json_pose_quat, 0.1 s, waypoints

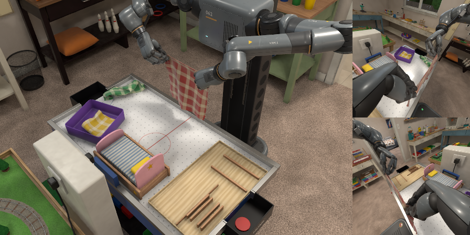R 349 -122 305, -58 41 -70, 74 62 -26, 0, tips 16 39 124, 24 51 125, 6 48 125, -13 48 121. L 351 104 305, -57 -40 -71, -74 63 24, 0, tips 15 -39 124, 24 -50 125, 6 -50 126, -13 -48 121. Base. Camera 1137 750 1070, -50 -52 -69, -70 72 -4
{"right": {"position": [0.349, -0.122, 0.305], "rotation": [0.384, -0.433, -0.814, -0.048], "gripper": 0.000, "thumb": [0.016, 0.039, 0.124], "index": [0.024, 0.051, 0.125], "middle": [0.006, 0.048, 0.125], "ring": [-0.013, 0.048, 0.121]}, "left": {"position": [0.351, 0.104, 0.305], "rotation": [0.375, 0.428, -0.821, 0.048], "gripper": 0.000, "thumb": [0.015, -0.039, 0.124], "index": [0.024, -0.050, 0.125], "middle": [0.006, -0.050, 0.126], "ring": [-0.013, -0.048, 0.121]}, "base": [0.000, 0.000, 0.000]}

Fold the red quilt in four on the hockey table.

{"right": {"position": [0.350, -0.121, 0.305], "rotation": [0.386, -0.435, -0.811, -0.053], "thumb": [0.020, 0.065, 0.113], "index": [0.023, 0.035, 0.118], "middle": [0.006, 0.040, 0.121]}, "left": {"position": [0.353, 0.103, 0.306], "rotation": [0.374, 0.429, -0.820, 0.051], "thumb": [0.020, -0.065, 0.113], "index": [0.023, -0.034, 0.118], "middle": [0.006, -0.041, 0.121]}, "base": [0.001, 0.000, 0.000]}
